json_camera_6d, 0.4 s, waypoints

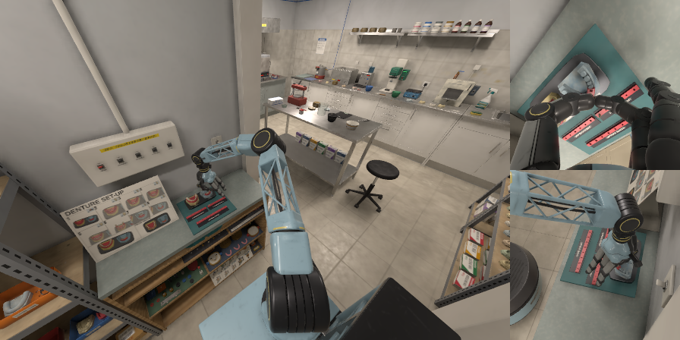R -309 138 1158, 1 78 63, 99 8 -11, 0, tips 0 -12 157, 30 94 176, 0 9 159, -30 102 174. Camera 915, 0 -77 -64
{"arm": {"position": [-0.309, 0.138, 1.158], "rotation": [0.131, -0.627, 0.768, 0.991, 0.076, -0.106], "gripper": 0.000, "thumb": [0.000, -0.012, 0.157], "index": [0.030, 0.094, 0.176], "middle": [0.000, 0.009, 0.159], "ring": [-0.030, 0.102, 0.174]}}

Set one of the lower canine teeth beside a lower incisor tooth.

{"arm": {"position": [-0.316, 0.136, 1.164], "rotation": [0.044, -0.635, 0.771, 0.999, 0.027, -0.035], "gripper": 0.000, "thumb": [0.000, -0.005, 0.153], "index": [0.030, 0.094, 0.176], "middle": [0.000, 0.000, 0.153], "ring": [-0.030, 0.107, 0.170]}}
